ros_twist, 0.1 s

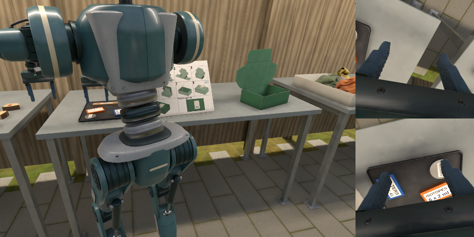R 388 53 122, 0 1 -100, 30 95 0, 78. L 437 268 158, 0 0 -100, 15 99 0, 74. Base. Camera -642 241 475, 77 -48 -42, -53 -85 1

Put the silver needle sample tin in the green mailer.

right_twist: {linear: {x: 0.201, y: 0.126, z: -0.044}, angular: {x: 0.00, y: 0.00, z: 0.00}}
right_gripper: {position: 0.078}
left_twist: {linear: {x: 0.000, y: 0.000, z: 0.000}, angular: {x: 0.00, y: 0.00, z: 0.00}}
left_gripper: {position: 0.074}
cmd_vel: {linear: {x: 0.000, y: 0.000}, angular: {z: 0.00}}
